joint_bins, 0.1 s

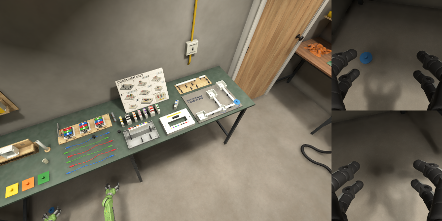R joints 6 -19 57 65 155 63 -97, 646 -280 229, 74 -19 -65, -24 -97 0, 84, tips 18 -50 147, 18 50 147, -18 50 147, -18 -50 147. L joints 11 -21 49 78 18 -66 108, 616 301 228, 75 14 -65, 19 -98 0, 95, tips 18 55 147, 18 -55 147, -18 -55 147, -18 55 147. Torso joints 43. Base. Camera -13 -617 2161, 56 -21 -80, -37 -93 -1

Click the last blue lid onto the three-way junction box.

128 128 128 128 128 128 128 171 128 128 128 128 128 128 128 128 128 128 128 128 128 128 128 128 128 128 128 191 128 128 128 128 128 128 128 128 128 128 128 128 128 141 142 128
